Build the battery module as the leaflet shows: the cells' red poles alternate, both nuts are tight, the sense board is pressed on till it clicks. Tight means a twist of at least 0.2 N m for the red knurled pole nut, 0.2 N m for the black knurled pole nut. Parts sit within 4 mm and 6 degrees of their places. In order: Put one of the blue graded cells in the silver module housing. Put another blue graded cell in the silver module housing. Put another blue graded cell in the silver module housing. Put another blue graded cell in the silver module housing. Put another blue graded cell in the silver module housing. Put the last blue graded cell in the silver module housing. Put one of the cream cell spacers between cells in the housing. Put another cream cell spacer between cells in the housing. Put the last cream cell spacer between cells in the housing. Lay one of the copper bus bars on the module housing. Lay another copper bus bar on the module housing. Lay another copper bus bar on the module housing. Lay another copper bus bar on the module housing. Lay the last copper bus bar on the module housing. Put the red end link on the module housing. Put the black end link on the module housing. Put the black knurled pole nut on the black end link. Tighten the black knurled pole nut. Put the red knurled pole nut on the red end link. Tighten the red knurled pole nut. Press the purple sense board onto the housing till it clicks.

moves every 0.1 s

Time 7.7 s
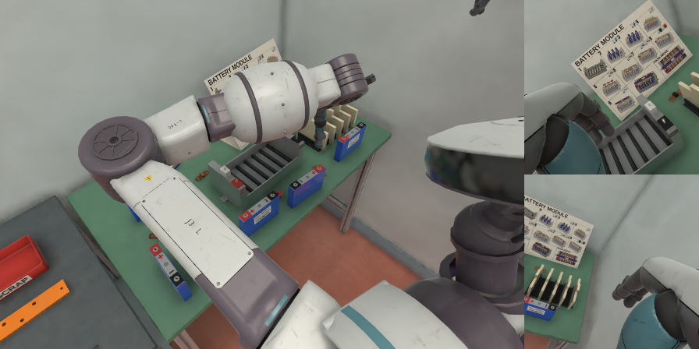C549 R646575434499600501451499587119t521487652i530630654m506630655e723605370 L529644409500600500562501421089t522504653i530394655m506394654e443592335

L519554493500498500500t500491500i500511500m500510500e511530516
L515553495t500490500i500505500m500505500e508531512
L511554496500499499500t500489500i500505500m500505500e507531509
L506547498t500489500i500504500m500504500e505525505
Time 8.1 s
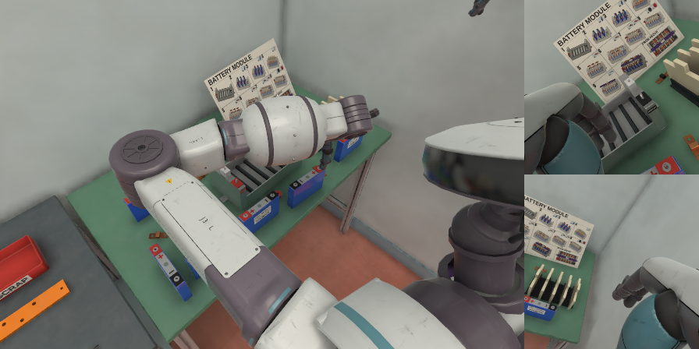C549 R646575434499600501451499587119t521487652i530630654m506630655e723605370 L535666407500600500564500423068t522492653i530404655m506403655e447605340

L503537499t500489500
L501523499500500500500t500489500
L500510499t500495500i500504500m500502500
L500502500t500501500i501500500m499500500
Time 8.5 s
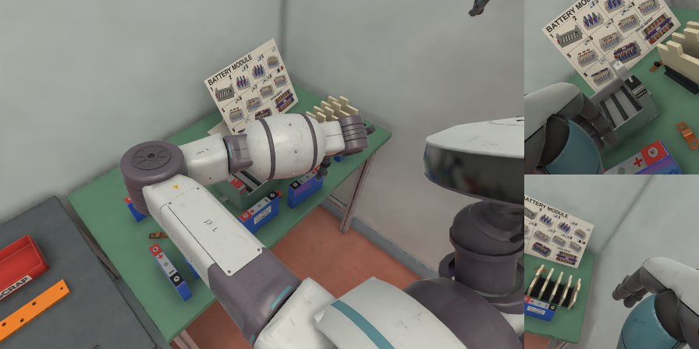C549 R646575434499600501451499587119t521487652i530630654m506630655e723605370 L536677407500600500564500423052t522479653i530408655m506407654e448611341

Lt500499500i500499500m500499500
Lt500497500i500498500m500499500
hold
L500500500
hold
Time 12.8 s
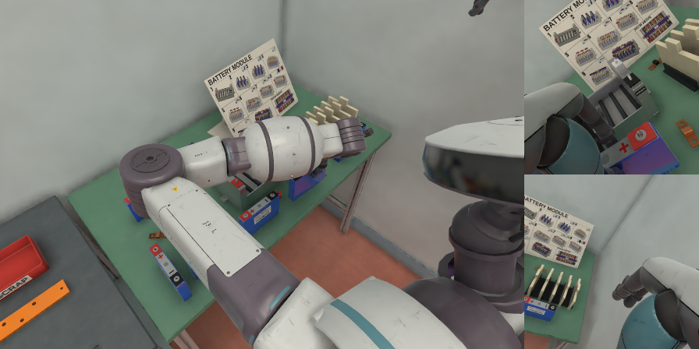C549 R646575434499600501451499587119t521487652i530630654m506630655e723605370 L535678406500600500562500422020t522463653i530422655m506422655e447611340

L487471506500512500500e483480483
L482477509500517500500e479484477
L480486509500519500500e476490473
L479492510500519500500e476495472
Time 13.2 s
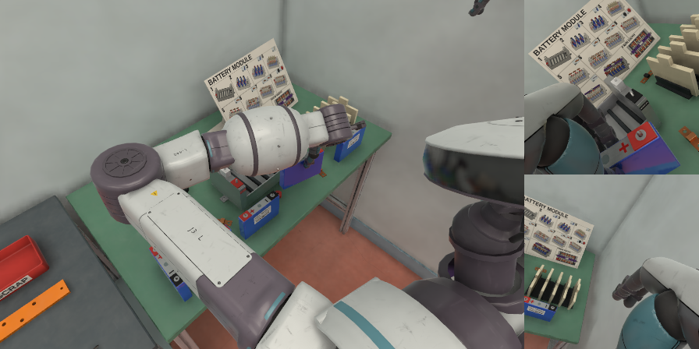C549 R646575434499600501451499587119t521487652i530630654m506630655e723605370 L529670410499600499544500410020t522463653i530422655m506422655e439605332

L479495510500519500500e477498472
L479495510501519499500e479498472
L479495510501520499500e481499473
L479495510500520500500e483499475
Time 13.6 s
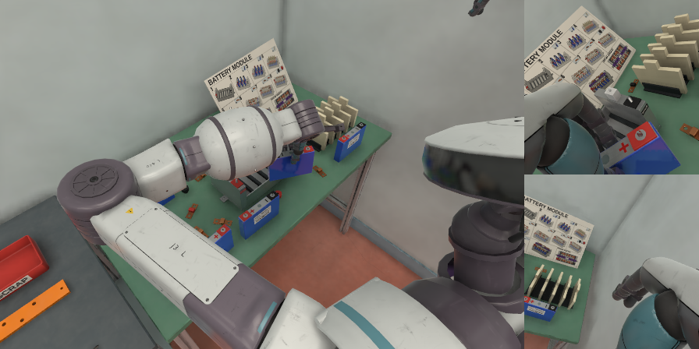C549 R646576434499600500451499587119t521487652i530630654m506630655e723605370 L521669414499600499518500402020t522463653i530422655m506422655e431604321

L480496510500519500500e486499478
L480496510500519499500e487499479
L480496510500519499500e489499482
L479496510501519500500e490499483
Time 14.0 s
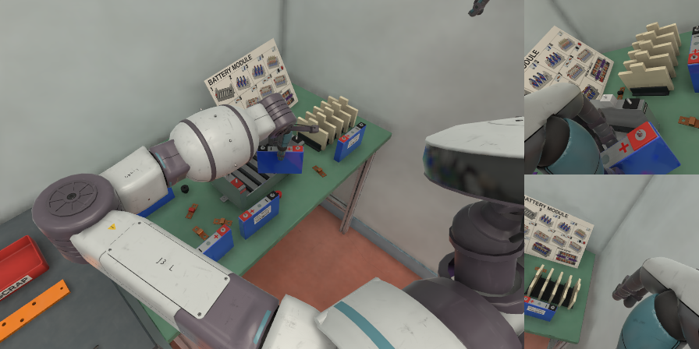C549 R646576434499600500451499587119t521487652i530630654m506630655e723605370 L512669418499600499490499401020t522463653i530422655m506422655e426604313

L479495510501519500500t501472490e493499487
L479495509500519499500e495500490
L480496510500519499500e495501491
L480495510500519500500e498502496
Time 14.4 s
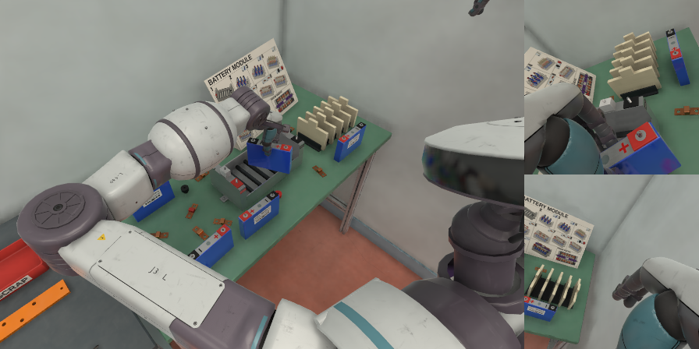C549 R646575434499600501451499587119t521487652i530630654m506630655e723605370 L504668422499600500463499407020t522463653i530422655m506422655e423604309

L480496510500519500500e499505498
L480495510500519500500e500507500
L480496510500519500500e501509502
L482502509500518500500e502512504
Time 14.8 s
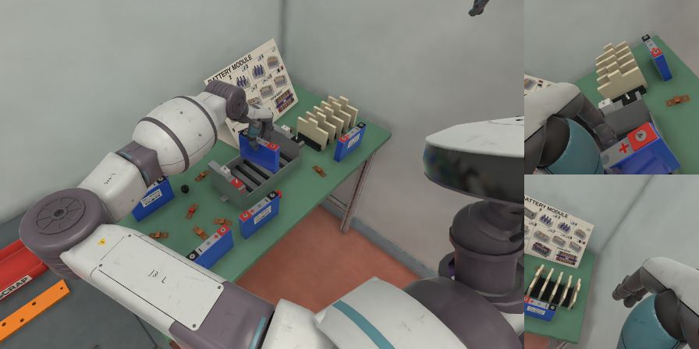C549 R646575434499600501451499587119t521487652i530630654m506630655e723605370 L495667427499600500439499421020t521463653i530422655m506422655e423607309

L485508508500516500500e503514506
L491512505500510500500e503512506
L496511502e501508501
L500505500e500503499
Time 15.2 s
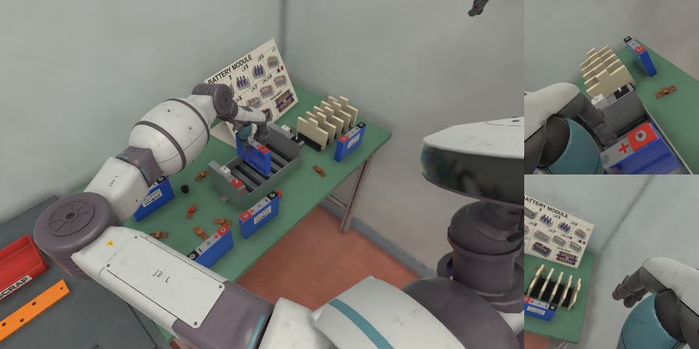C549 R646575434499600500451499587119t521487652i530630654m506630655e723605370 L491672429499600500428500431020t521463653i530422655m506421655e424613310

hold
L501497499
L500497499
L500498499
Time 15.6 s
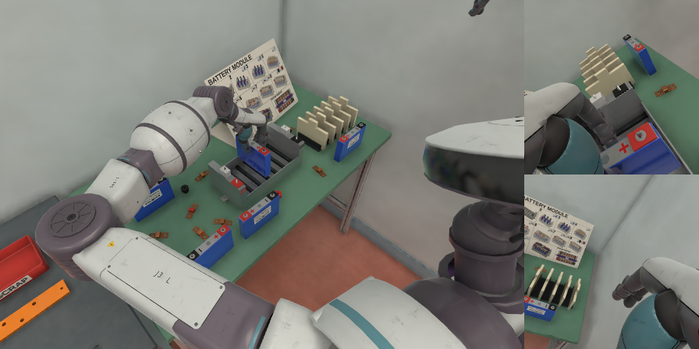C549 R646575434499600501451499587119t521487652i530630654m506630655e723605370 L491673429499600500428499431020t521463653i530422655m506422655e424613310

L500502499501499500500
L501507499
L500514498501499501500e499505498
L500519499e500507499
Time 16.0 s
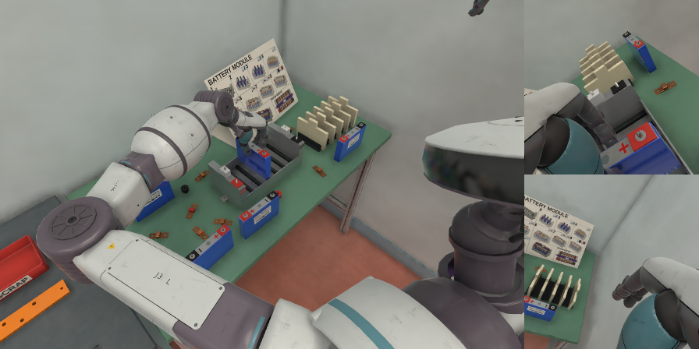C549 R646575434499600501451499587119t521487652i530630654m506630655e723605370 L491677429499600501429500430020t521463653i530422655m506421655e424615310

L500520499e500509499
L501517500e501507501
L500512500e500506499
L500507500e500503499
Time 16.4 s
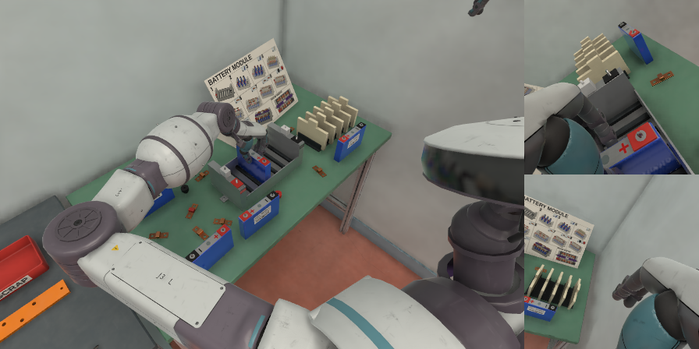C549 R646575434499600500451499587119t521487652i530630654m506630655e723605370 L491686429498600501429500430020t521463653i530422655m506421655e425618310

L500503499e500502499
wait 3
L501500499t501486496i500510497m500506498
Lt501500500i500501500m500501500
L500499499t500501500i500499500m500499500
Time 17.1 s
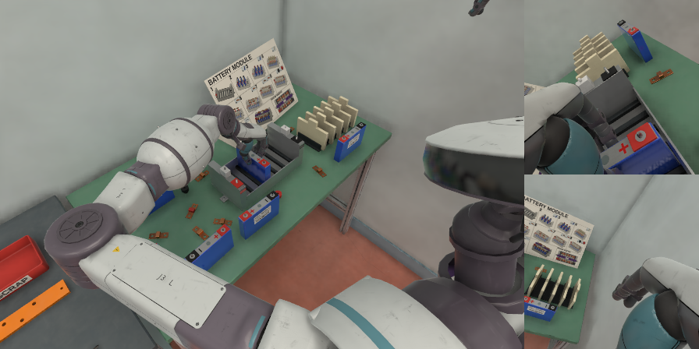C549 R646575434499600501451499587119t521487652i530630654m506630655e723605370 L491687429498600502429500430022t521464653i530422655m505421655e425619310

Li500499500
Li500499500m500499500
Lt500500499i500499500m500499500
Lt500504499i500495499m500495499
Lt500508500i500491499m500491499
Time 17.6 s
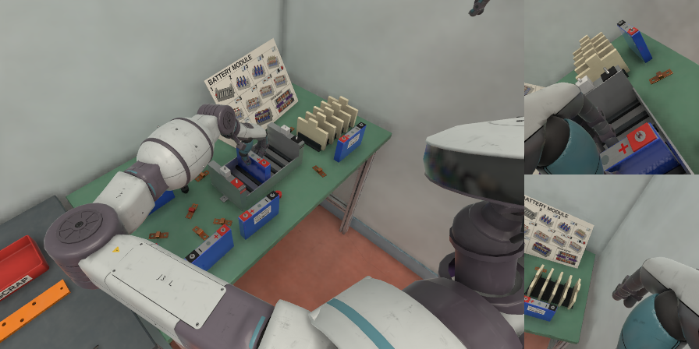C549 R646575434499600501451499587119t521487652i530630654m506630655e723605370 L491687429498600502429500430030t521467653i530417654m505417655e425619310

Lt500506501i500494500m500494500
Lm500498500
hold
R500500500
L500491500t500503500i500497500m500497500
L501479499t500507500i500493500m500493500e498489498
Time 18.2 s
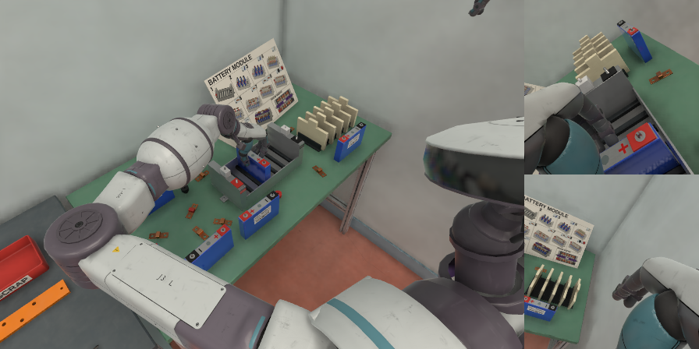C549 R646575434499600501451499587119t521487652i530630654m506630655e723605370 L491686428498600501429500430040t521473654i530412655m505412655e425619310

L502468490t500510500i500490500m500490500e494482491
L503466477500500499500t500511500i500489500m500489500e490481483
L504474463500501499500t501511500i500490500m500489500e486486472
L505488452t501511500i500490500m501490500e484493465
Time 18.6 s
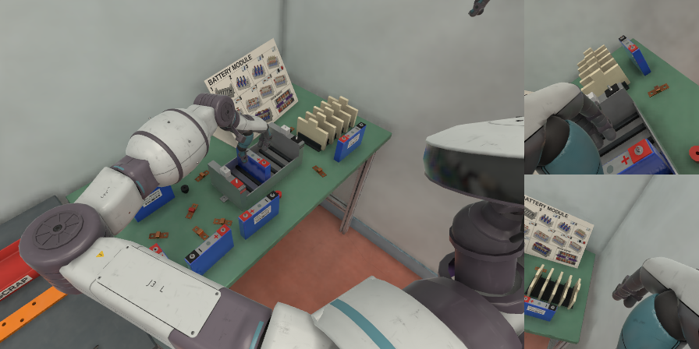C549 R646576434499600500451499587119t521487652i530630654m506630655e723605370 L492673420499600502428500430067t521485654i530398655m505398655e421612303

L505499447499501499500t500511500i500490500m501490500e484497461
L505503446498501499500t500511500i500489500m500489500e485500459
L506502447t500511500i500489500m500489500e487500459
L506503447498501499500t500511500i500489500m500489500e489500460
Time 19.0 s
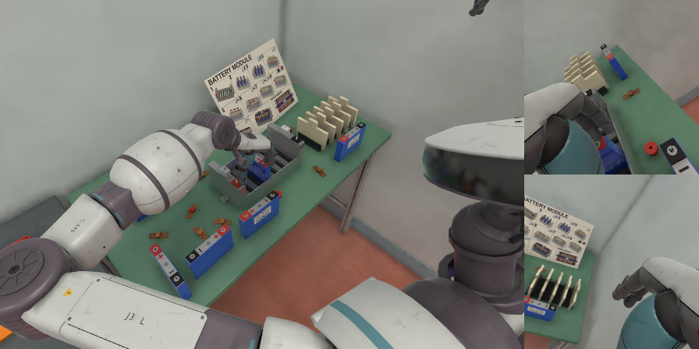C549 R646575434499600501451499587119t521487652i530630654m506630655e723605370 L494673398499600502428500431095t521500654i530384655m506384655e414611286

L506505448498502499500t500510499i500490499m500490499e490500460
L506506452t500510498i500491499m500490500
L504511465t500510496i500490497m500489498
L502517481t500511496i500490496m500489497
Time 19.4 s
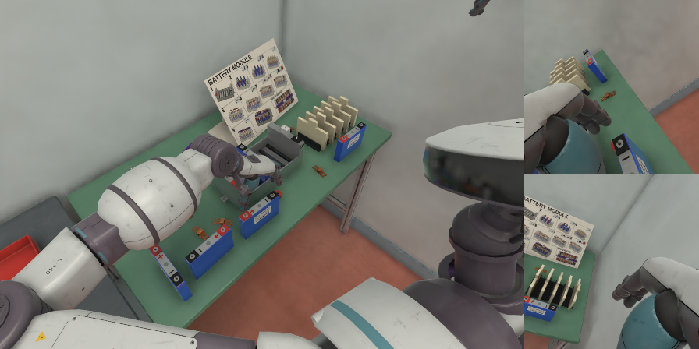C549 R646575434499600501451499587119t521487652i530630654m506630655e723605370 L497676379500600501427500432119t521513652i530370653m506371654e411612271

L501514494t500512494i500488494m500489494
L500507499t500511494i500487493m500489494
Lt499510494i500486491m500489493
Lt502511493i500486489m500490492
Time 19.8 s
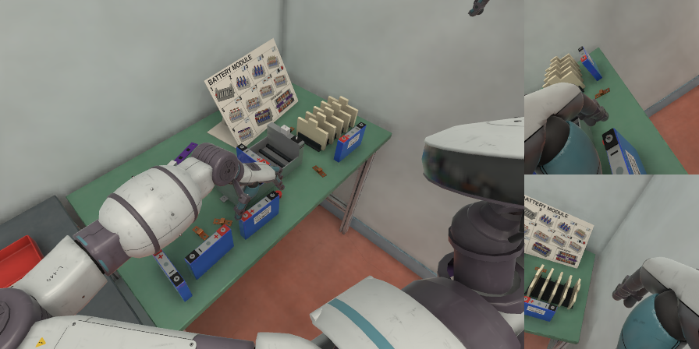C549 R646576434499600501451499587119t521487652i530630654m506630655e723605370 L497679377500600500427500432119t521527645i530359649m506356647e411614270

Lt499508495i500489491m500492493
Lt500505496i500493493m500495495
hold
Lt500501499i500500499m500499500
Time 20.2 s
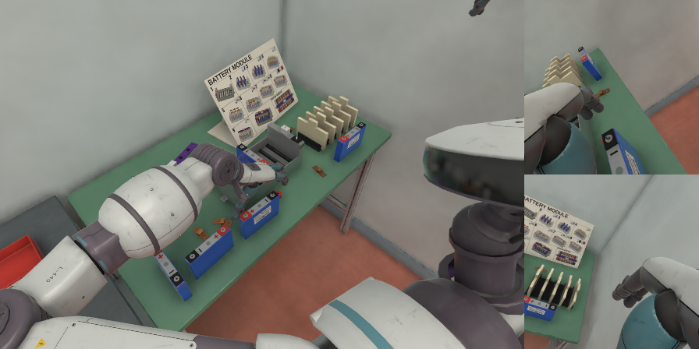C549 R646575434499600501451499587119t521487652i530630654m506630655e723605370 L497679377500600500427500432119t521536639i530349639m506348639e411614270

L500507500
L499515500500500499500
L499521500
L499523501e501507502
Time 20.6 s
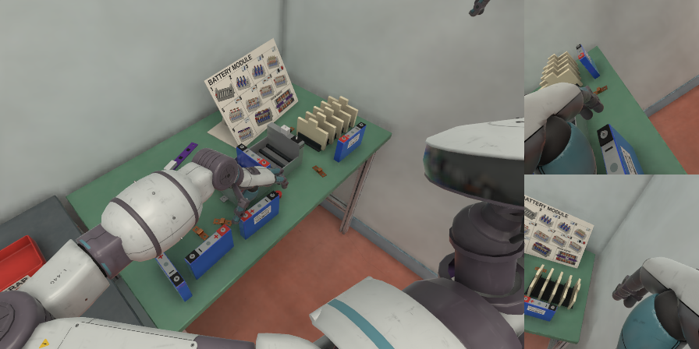C549 R646575434499600501451499587119t521487652i530630654m506630655e723605370 L497684377501600500426500432119t521536639i530349639m506348640e411616270

L500520501
L500514500
L500508499
hold
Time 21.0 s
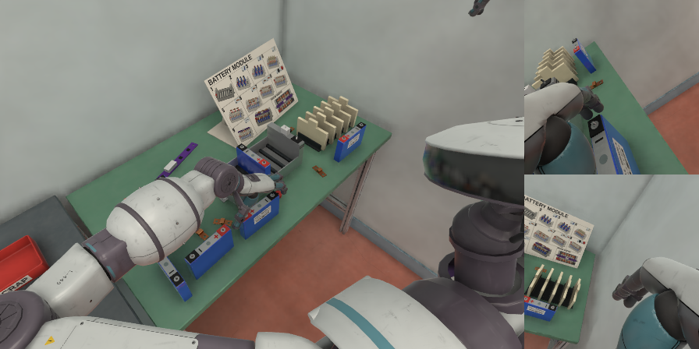C549 R646575434499600501451499587119t521487652i530630654m506630655e723605370 L497691377501600500427500432119t521536639i530349639m506348640e411618270

L500500500
hold
Lt500499501i500501501m500503502
Lt500495503i500505504m500506504
Lt500492505i500508506m500509506
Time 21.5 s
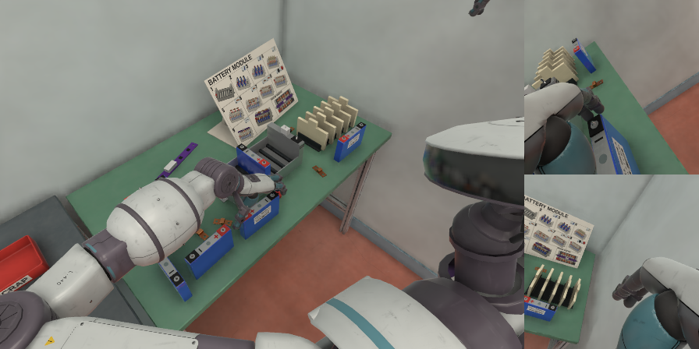C549 R646575434499600501451499587119t521487652i530630654m506630655e723605370 L497691377501600500427501432119t521533640i530352641m506352643e411618270

Lt500489506i500510507m500510507
Lt500497503i500510507m500511507
Lt500506496i500511507m500511507
Lt500502498i500502500m500500499
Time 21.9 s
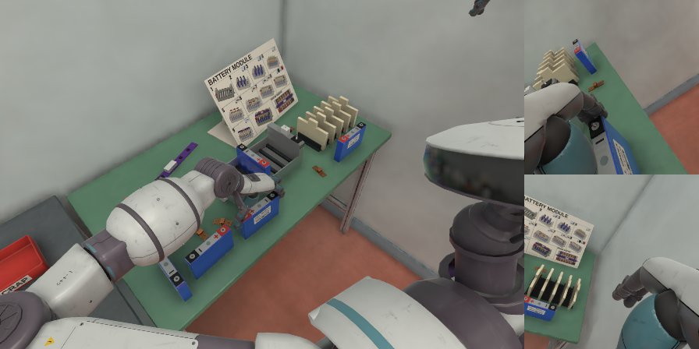C549 R646575434499600501451499587119t521487652i530630654m506630655e723605370 L497690378501600500426501432119t521534641i530361649m506363651e411618270

Lt500489504i500505500m500500497
Lt501475511i500509502m500501498
Lt501474510i499512503m500507501
Lt500476508i499515505m500511503
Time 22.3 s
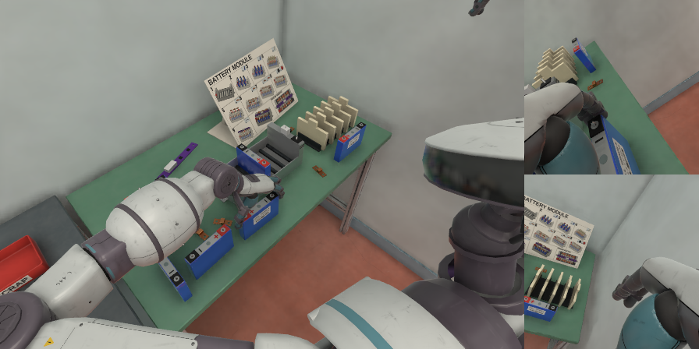C549 R646575434499600501451499587119t521487652i530630654m506630655e723605370 L496691377501600500426500432119t521526645i530361647m506361648e411618270

Lt501476507i499518506m500513504
hold
Lt500476507m500511503
Lt499476507
hold
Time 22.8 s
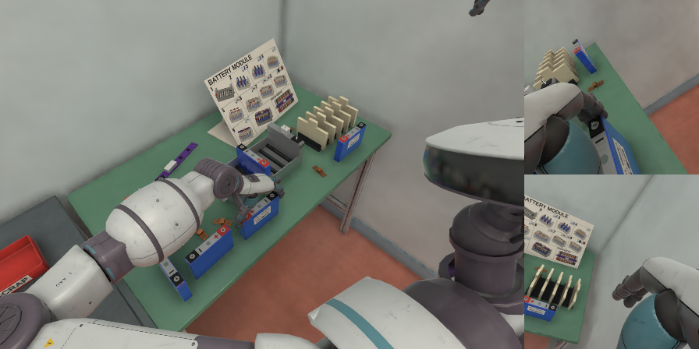C549 R646575434499600501451499587119t521487652i530630654m506630655e723605370 L497691377501600500426501432119t522526645i530362648m506362650e411618270

hold
L501492501
L501484501
L500477501t498477506
L500473499
